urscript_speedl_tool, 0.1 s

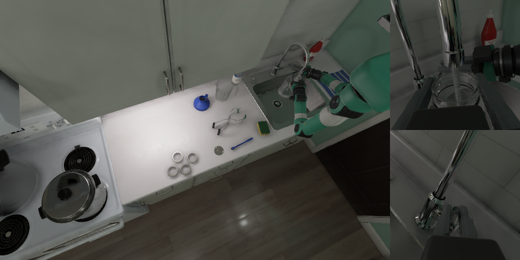R 773 1066 1035, -77 21 60, 50 -38 78, 11. L 768 1012 886, 26 21 94, 96 1 -26, 62. Base. Camera 1181, 4 91 41, 100 -4 0

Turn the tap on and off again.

speedl(in_tool([0.000, 0.000, 0.000, 0.00, 0.00, 0.00]), a=5) # right
rq_move(255) # right
speedl(in_tool([0.000, 0.000, 0.000, 0.00, 0.00, 0.00]), a=5) # left
rq_move(88) # left
set_base([0.000, 0.000, 0.00])
